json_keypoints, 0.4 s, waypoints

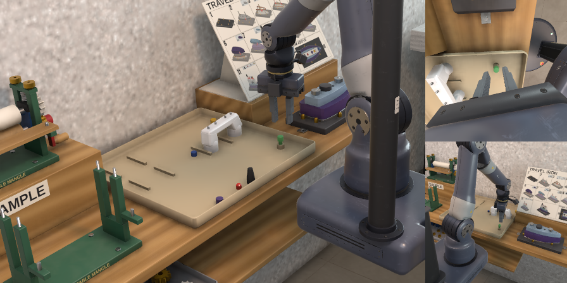R 388 -48 89, 0 -1 -100, -95 -32 1, 30. Base. Camera -758 1189 850, 68 -59 -44, -68 -73 -8
{"arm": {"points": [388.3, -46.8, 208.9, 411.5, -39.6, 88.7, 364.2, -55.8, 89.0]}, "base": [0.0, 0.0, 0.000]}

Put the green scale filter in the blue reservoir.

{"arm": {"points": [386.7, -36.1, 205.7, 409.9, -27.9, 85.6, 362.6, -44.1, 85.8]}, "base": [-0.1, 0.0, 0.000]}
